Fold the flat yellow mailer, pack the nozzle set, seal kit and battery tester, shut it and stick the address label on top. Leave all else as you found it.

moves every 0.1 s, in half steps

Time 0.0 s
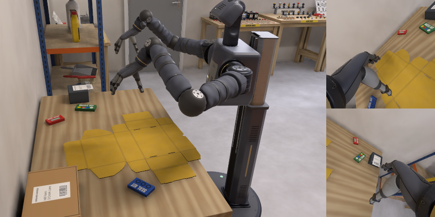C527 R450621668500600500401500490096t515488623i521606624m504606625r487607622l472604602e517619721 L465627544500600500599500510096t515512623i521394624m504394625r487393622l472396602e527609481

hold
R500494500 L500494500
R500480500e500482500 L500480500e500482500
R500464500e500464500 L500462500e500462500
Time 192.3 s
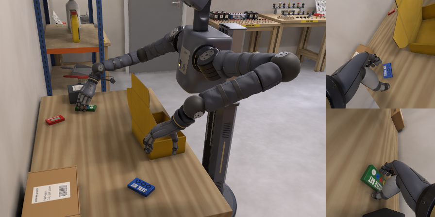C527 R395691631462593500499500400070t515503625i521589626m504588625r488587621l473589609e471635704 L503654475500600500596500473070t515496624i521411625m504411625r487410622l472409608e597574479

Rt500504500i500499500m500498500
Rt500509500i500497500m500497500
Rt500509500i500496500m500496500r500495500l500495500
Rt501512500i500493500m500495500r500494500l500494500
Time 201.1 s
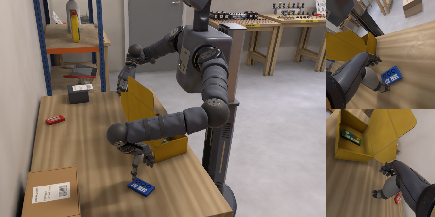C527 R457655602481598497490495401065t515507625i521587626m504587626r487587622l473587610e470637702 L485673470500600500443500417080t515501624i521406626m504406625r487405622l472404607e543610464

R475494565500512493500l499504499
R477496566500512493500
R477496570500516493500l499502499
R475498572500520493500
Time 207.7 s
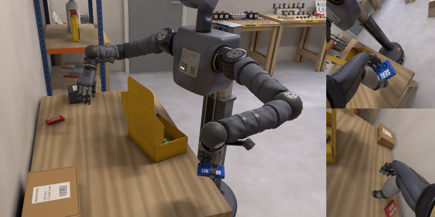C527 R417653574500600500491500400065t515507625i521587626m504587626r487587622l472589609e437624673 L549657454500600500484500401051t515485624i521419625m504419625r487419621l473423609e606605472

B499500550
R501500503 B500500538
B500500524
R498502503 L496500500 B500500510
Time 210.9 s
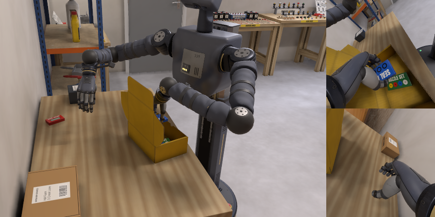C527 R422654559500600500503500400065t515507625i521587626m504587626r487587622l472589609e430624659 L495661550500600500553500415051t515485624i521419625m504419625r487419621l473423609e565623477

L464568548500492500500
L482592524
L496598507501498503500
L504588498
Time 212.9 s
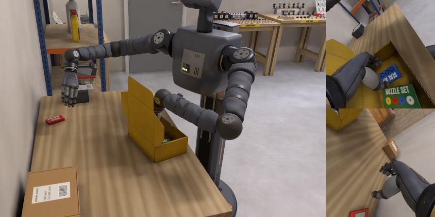C527 R393657576478596485539495408068t515505625i521588626m504588626r487589622l472590609e434618670 L491677557499600500556500417060t515490624i521415625m504415625r487415621l473417609e560630482

R414512554492468523500t500498500l500502499 L505418496501498498500
R414512554492468523500r500501500 L527442472501490498500l500498500
R417518552492470521500i500501500m500501500r500501500 L553468446500480500500
R432536544493474519500 L573484430500474500500
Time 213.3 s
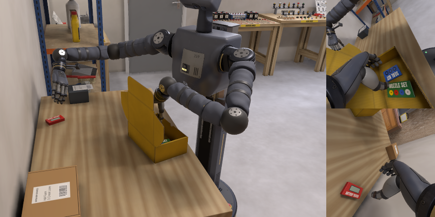C527 R373660588468591472559497420071t515504625i521590626m504590626r487590622l473588609e432621666 L494663553500600500560500420063t515493624i521414625m504414625r487413621l473412610e567623477

R448554533495480516500 L578484426500472500500l500499499
R470560521498488511500 L573484423500472500500l499498499
R488554507l499504499 L568484420499474497500l499497499
R499534502 L565484413499474497500
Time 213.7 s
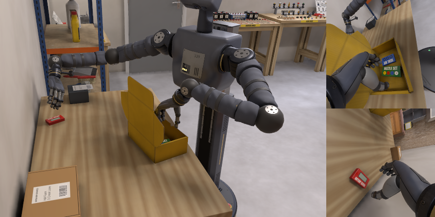C527 R364672593464586465569499428072t515503625i521590626m504590626r487591622l473589609e432626660 L512659535500600500577500436064t515493624i521414625m504414625r487413621l473413610e595617474

L562484409500472500500
L565484406500472500500
L565484409500470500500
L551486412500468500500
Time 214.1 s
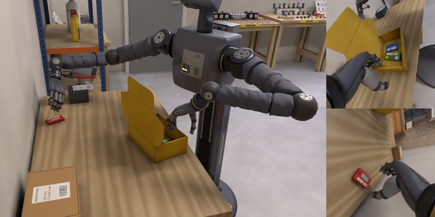C527 R364673593464586465569500428072t515503625i521590626m504590626r487591622l472592608e432627660 L525655515499600500588501453064t515493624i521414625m504414625r487413621l473411609e622607480

L535490415499468497500
L508494413499470497500
L484498409500470500500
L467498403500470500500e480500487
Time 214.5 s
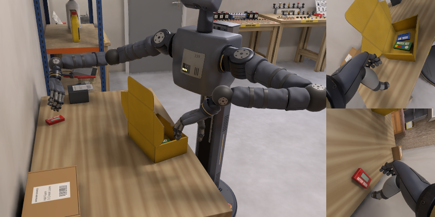C527 R364673593464586465569500428072t515503625i521590626m504590626r487591622l472592608e432627660 L528654497500600500597500475064t515493624i521414625m504414625r487413621l473411609e630602485

L461500402498472499500
L458500402498474499500
L459500408500474500500
L465498421499478502500
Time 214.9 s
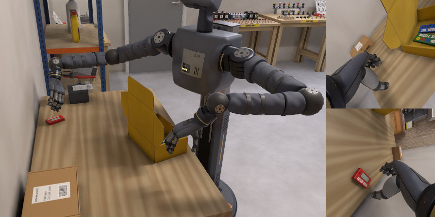C527 R364673593464586465569500428072t515503625i521590626m504590626r487591622l472592608e432627660 L521654479500600500600500492064t515493624i521414625m504414625r487413621l473411609e623605480

L475500442497484501500
L487500468498490499500
hold
hold
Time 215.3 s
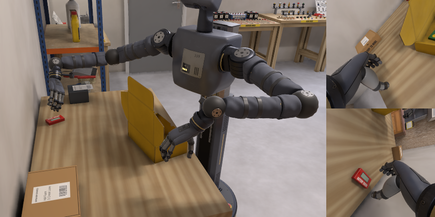C527 R364673593464586465569500428072t515503625i521590626m504590626r487591622l472592608e432627660 L516653468500600500600500503064t515493624i521414625m504414625r487413621l473411609e619606478

hold
hold
R501520498t500501500i500499500m500499500r500499500l500499500
R503540499r500496500l500497501
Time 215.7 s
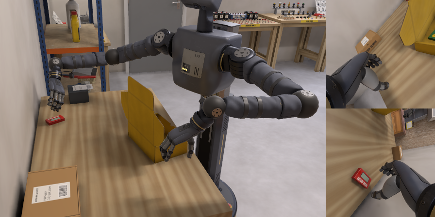C527 R364674593464586465569500428072t515503625i521590626m504590626r487591622l472592608e432627659 L516653468500600500600500503064t515493624i521414625m504414625r487413621l473411609e619606479

R503552499i500498500m500497500r500497500
R502554501t500502500i500496500m500495500r500495500l500498500
R502552501t500503500
R500546500i500496500m500495500r500496500l499499499
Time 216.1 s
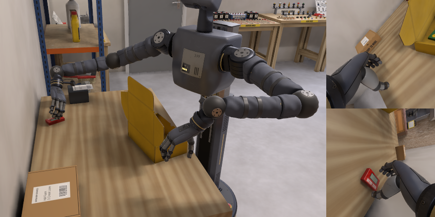C527 R365684593464586465569500428067t515505625i521587626m504587626r487586622l473586610e433632657 L516653468500600500600500503064t515493624i521414625m504414625r487413621l473411609e619606479

R501536498i500496500r500497500l499501499
R500526500t500503500l499502499
R500514500l499503498
R500504500l499508498
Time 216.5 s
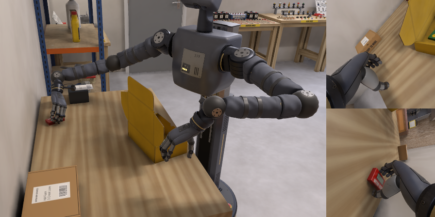C527 R365691593464586465569499428060t515508625i520583626m504583626r487583622l474582611e433634654 L516653468500600500600500503064t515493624i521414625m504414625r487413621l473411609e619606479

Rt500503500
Rt500502500i501498500m500498500r500494500
Rt500507499i501495499m500496499
Rt500512499i500492499m500495499r500494500
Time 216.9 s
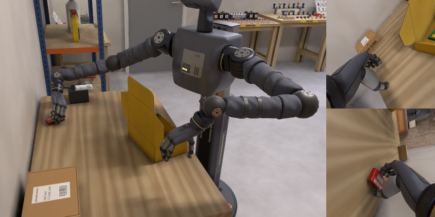C527 R365691593464586465569499428057t515510625i520583626m504582626r487580622l472590609e433634654 L516653468500600500600500503064t515493624i521414625m504414625r487413621l473411609e619606479

Rt500514498i500491499m500494499r500496500
Rt500512498i500491499m500494499r500495500
Rt500510498i500491499m500493499r500494500
Ri500490499r500495500
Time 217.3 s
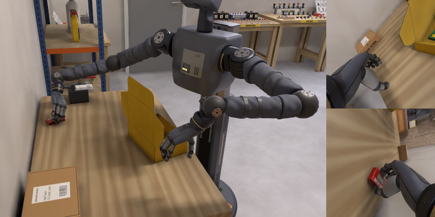C527 R365691593464586465569500428042t516520624i520577625m504577625r487573622l472590609e433634654 L516653468500600500600500503064t515493624i521414625m504414625r487413621l473411609e619606479

hold
Rt500511499m501494500r500498500
hold
Rt501512498
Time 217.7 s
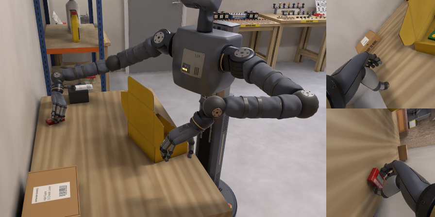C527 R365691593464586465569500428042t515519624i520575625m504575626r487569622l472590609e433634654 L516653468500600500600500503064t515493624i521414625m504414625r487413621l473411609e619606479

R500498500 L503500502
R500482500e495486511 L522500510500506500500
R500458500 L546500517500512500500
R500430500 L570500523499516502500
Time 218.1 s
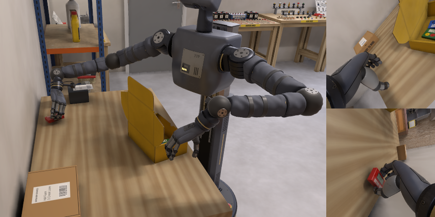C527 R364686593464586465569500427041t516519624i521575625m504575626r487569622l472590609e433631656 L523654471500600500600500497064t515493624i521414625m504414625r487413621l473411609e623604481

R502414501 L583498529499518502500
R500408500 L575498527500518500500
R500408500 L555500521503514499500
R500410500 L529502511503508499500
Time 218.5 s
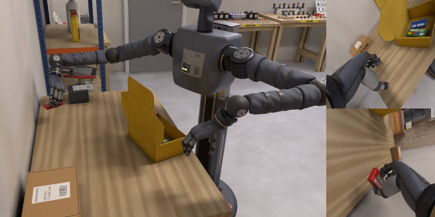C527 R365666593463586465569500427041t516519624i521575625m504575626r487569622l472590609e432625661 L537654476500600500599500486064t515493624i521414625m504414625r487413621l473411609e636599489

R500416500 L510500504
R500448500
R500480500
hold
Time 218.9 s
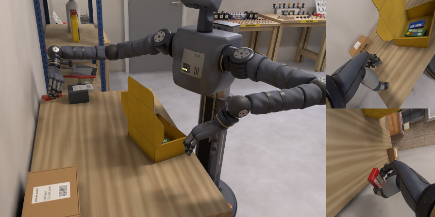C527 R365657593464586465569500428041t516519624i521575625m504575626r487569622l472590609e431621662 L537653476500600500599500485064t515493624i521414625m504414625r487413621l473411609e637598490

hold
B497500498
B488500492
L502500501 B474500484
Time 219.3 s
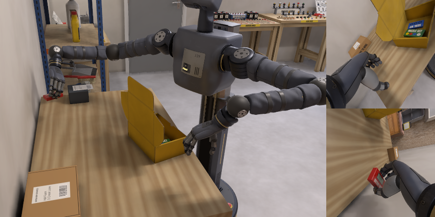C527 R366658597463587466568500427041t516519624i521575625m504575626r487569622l472590609e433621665 L537654478500600501599500484064t515493624i521414625m504414625r487413621l473411609e638598490

R504496505 B460501475
R505494510 B450501468
L503496507 B442502463
B438502461
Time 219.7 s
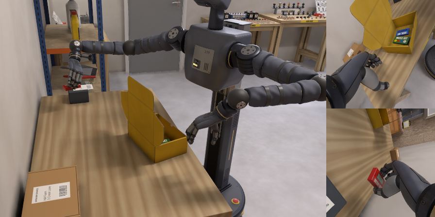C527 R383657632460586469561500420041t516519624i521575625m504575626r487569622l472590609e453621689 L541654496500600500597500474064t515493624i521414625m504414625r487413621l473411609e642598497

B437502460
B439502463
B445502466
B454501471
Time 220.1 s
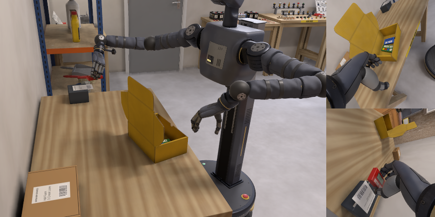C527 R403657664457586473552500415041t516519624i521575625m504575626r487569622l472590609e482621718 L547653514500600500594500465064t515493624i521414625m504414625r487413621l473411609e647598506

Rm500494498 B465501479
B478501487
R495502492 L499502494 B491500494
hold
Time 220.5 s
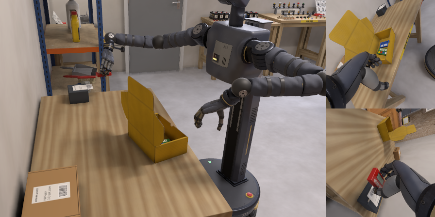C527 R413657678456586475549500413041t516518624i521575625m504575625r487569622l472590609e494621728 L551653521500600500592500461064t515493624i521414625m504414625r487413621l473411609e651598509

R496504495
L498502499
hold
hold
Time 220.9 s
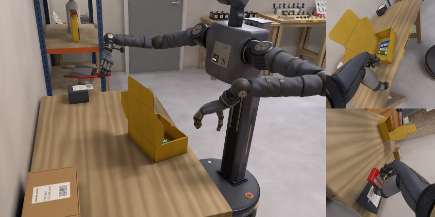C527 R413657678456586475549500413041t516518624i521575625m504575625r487569622l472590609e494621728 L551653521500600500592500461064t515493624i521414625m504414625r487413621l473411609e651598509

hold
hold
R516500475
R534500450
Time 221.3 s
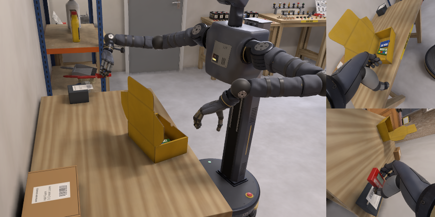C527 R415658674456586475549500413041t516518624i521575625m504575625r487569622l472590609e494621728 L550654521500600500592500461064t515493624i521414625m504414625r487413621l473411609e651598509

R549502427
R557500413
R563502405
R561502404
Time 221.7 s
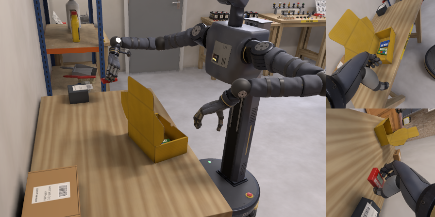C527 R425658658456586476548500413041t516518624i521575625m504574625r487569622l472590609e498623731 L551654521500600500592500461064t515493624i521414625m504414625r487413621l473411609e651598509

R561502404e496510491
R563502405
R563502405
R564502403498498499500
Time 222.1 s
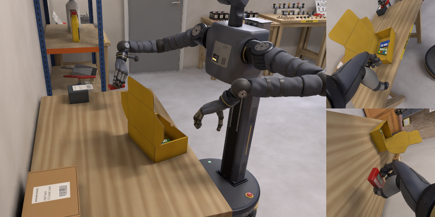C527 R440659635456586476549500413041t516518624i521575625m504574625r487569622l472590609e496627728 L551654521500600500592500461064t515493624i521414625m504414625r487413621l473411609e650598509

R561500404
R561502404
R561502404
R563502405
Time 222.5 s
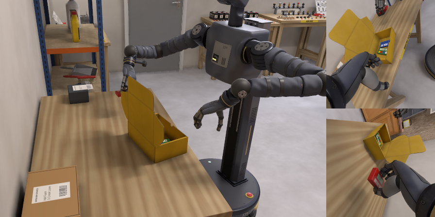C527 R453659615456587475549500413041t516518624i521575625m504574625r487569622l472590609e493633718 L551654521500600500592500461064t515493624i521414625m504414625r487413621l473411609e651598509

R563500405
R563500405500498500500
R563502405
R562502407
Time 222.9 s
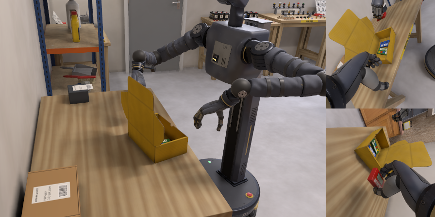C527 R467660595457587475550500413041t516518624i521575625m504574625r487569622l472590609e489639702 L551654521500600500592500461064t515493624i521414625m504414625r487413621l473411609e651598509

R563502405
R563502405
R563502405
R560500405
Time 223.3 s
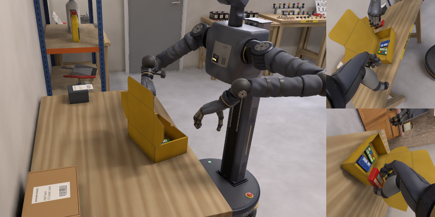C527 R480660574457587475550500413041t516518624i521575625m504574625r487569622l472590609e489644682 L551654521500600500592500461064t515493624i521414625m504414625r487413621l473411609e651598509

R561502404t499513498i501493500
R563502405
R563502405
R561504408t501513498i499489498m500495499r500498500
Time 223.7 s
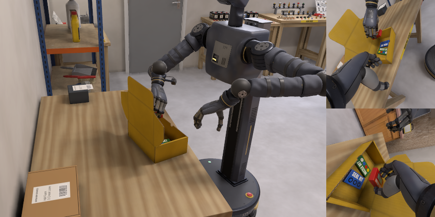C527 R493661554457587475550500413040t515519624i522575626m504573625r487569622l472590609e493646661 L551654521500600500592500461064t515493624i521414625m504414625r487413621l473411609e651598509

R555526417
R547550430
R527578461
R509594486
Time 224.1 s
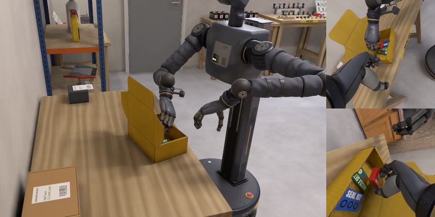C527 R501673541457587476550500413040t515519624i522575626m504572625r488567622l472590609e500648649 L551654521500600500592500461064t515493624i521414625m504414625r487413621l473411609e651598509

R499586502
R498564503
R501546503t502514497m500496499
R502536501t502510499i499492499m500497500
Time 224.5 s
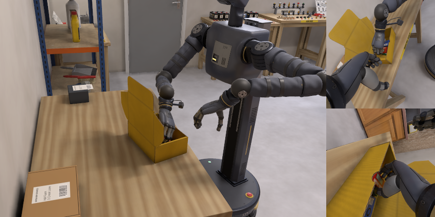C527 R502685541457586474550499413040t515518624i522574626m504572624r488567622l472590609e504653652 L551653521500600500592500461064t515493624i521414625m504414625r487413621l473411609e651598509

R499520502t502509499m500498500
R498518503t502511499
Rt502516498
Rt502517497i500492498
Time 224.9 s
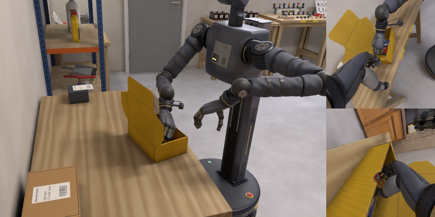C527 R502686541456586473550498413040t516517625i521573626m503571623r488567622l472590609e504654652 L551653521500600500592500461064t515493624i521414625m504414625r487413621l473411609e651598509

R498502499500500500500
Rt501516497
Rt501516497
hold
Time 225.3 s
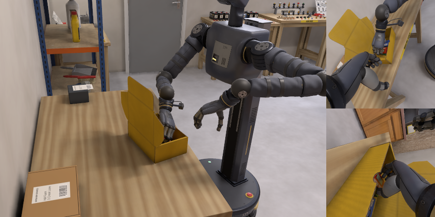C527 R502685541456586472550498414040t516518624i521574625m503572624r488567622l472590609e504654652 L551654521500600500592500461064t515493624i521414625m504414625r487413621l473411609e651598509

hold
R500500500500500500500
hold
hold
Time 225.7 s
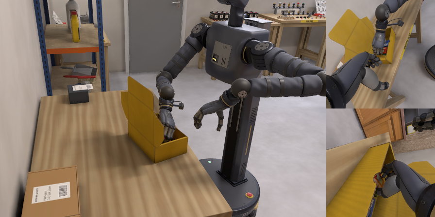C527 R502685541456585472550497414040t516519624i521575625m503572624r488567622l472590609e504654652 L551654521500600500592500461064t515493624i521414625m504414625r487413621l473411609e651598509

hold
R500500500500500500500
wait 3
Rt500512498i499491499
Rt500505499i500496499m500499500
Rt500499500i500501500m500501500
Rt500498500i500502500m500502500r500502500l500502499
Rt500497500i500503500m500504500r500504500l500503499
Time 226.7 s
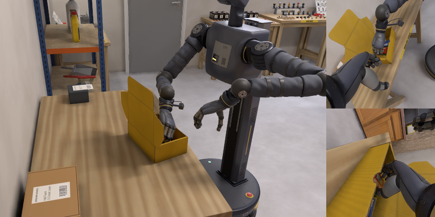C527 R502685541456585472550497413042t516517624i521576626m503572624r488567622l472591609e504654652 L551654521500600500592500461064t515493624i521414625m504414625r487413621l473411609e651598509

Rt500496500i500504500m500505500r500505500l500505498
Rt500496500m500506501r500511500l500504498
Rr500511500l500501500
Rt499499500m501503501l500498501
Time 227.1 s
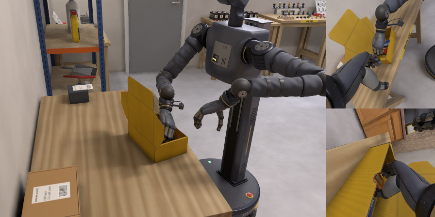C527 R502685541456585472550497414052t516513624i521580626m503579625r488579622l473593608e504654652 L551654521500600500592500461064t515493624i521414625m504414625r487413621l473411609e651598509

Rl500497501
Rt499499500i500502500m500502500r500502500l500496501
R499500502503500499500m500502500l500496501
R497500505506500499500l499496500
R497486505506500499500l499498500
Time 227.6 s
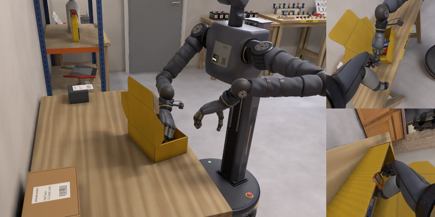C527 R502685541457586474550499413055t515512624i521582626m504581625r488582622l473587609e504654652 L551654521500600500592500461064t515493624i521414625m504414625r487413621l473411609e651598509

R498464503l500498500
R500440500l500499500
R500428500
R502424501
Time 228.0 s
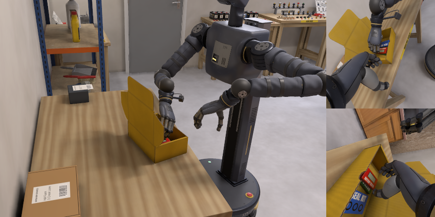C527 R501676542457587475550500413055t515512624i521582626m504582625r488582622l472585609e501650650 L551654521500600500592500461064t515493624i521414625m504414625r487413621l473411609e651598509

R500424500
R500448500
R500478500
hold
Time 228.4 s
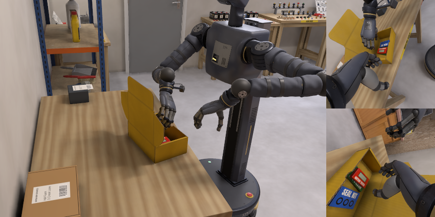C527 R501664542457587475550500413055t515512624i521582626m504582625r488582622l472585609e498646648 L551654521500600500592500461064t515493624i521414625m504414625r487413621l473411609e651598509

R500500500
hold
Rt500498500i499503500m500498499
Rt500492501i498510501m500483491r500491498l501495500
Rt500483500i496517500m501468474r501471484l504474496
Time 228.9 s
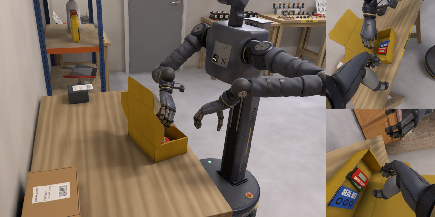C527 R501664542457587475550500413058t515507625i520588626m504572621r488577621l473582609e498646648 L551654521500600500592500461064t515493624i521414625m504414625r487413621l473411609e651598509

Rt500480499i495516499m502466457r502459460l507456477
Rt501484498i496514497m502479463r502470453l505461459
Rt500491498m501493475r501486462l502481458
Rl500498473
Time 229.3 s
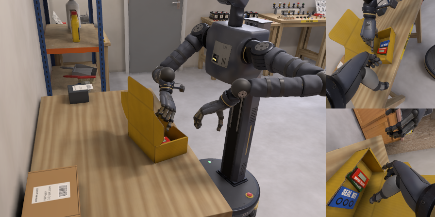C527 R501664542457587475550500413070t515489623i516605624m506544578r490540571l478539567e498646648 L551654521500600500592500461064t515493624i521414625m504414625r487413621l473411609e651598509

Rm500500495r500499493l500500489
Rl501500496
hold
Rr500501499l501500498
hold
Rl500500499
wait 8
Ll499497499
Lt500501500i500498500m500502499
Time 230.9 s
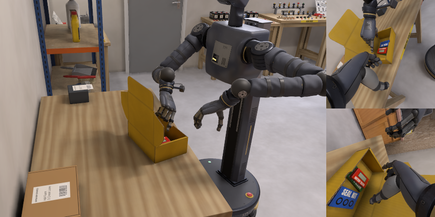C527 R501664542457587475550500413072t515488623i516606624m506544575r490540566l478539559e498646648 L551654521500600500592500461064t515493624i521414625m504414625r487413621l472411609e651598509

Lt500506501i498493501m500516494r500509499l499499500
Lt500513500i496488500m501533478r501531486l503524500
Lt500517499i495487500m502538462r502545462l507548483
Lt500514498i496487498m502526460r502535453l507549458
